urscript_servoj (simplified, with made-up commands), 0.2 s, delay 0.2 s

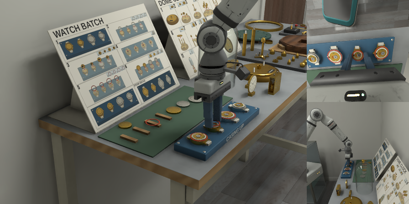R joints -44 32 114 3 38 25, 393 333 50, -6 -2 -100, -29 96 0, 36. Torso joints 530. Camera -326 1073 565, 73 -55 -41, -61 -80 -1
servoj([-0.7717, 0.5609, 1.9866, 0.0480, 0.6551, 0.4396])
rq_move(172)
set_torso([0.530])

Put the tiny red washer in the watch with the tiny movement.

servoj([-0.7797, 0.5613, 2.0040, 0.0264, 0.6201, 0.4649])
rq_move(183)
